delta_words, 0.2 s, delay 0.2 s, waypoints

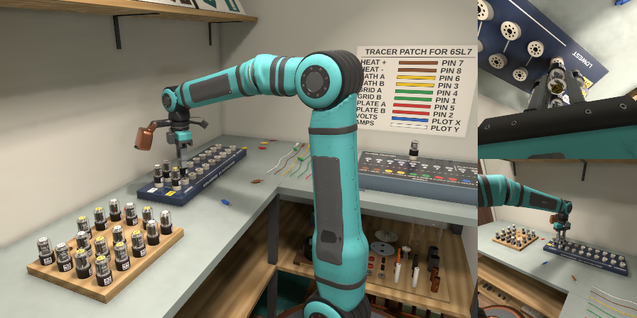R -203 403 1137, 0 100 0, 46 0 -89, 27. Base. Camera 514, 0 33 95, 100 2 0

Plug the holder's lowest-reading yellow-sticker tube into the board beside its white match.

R right 4 down 12 away 2 tipaway 0 close 27 B500499500
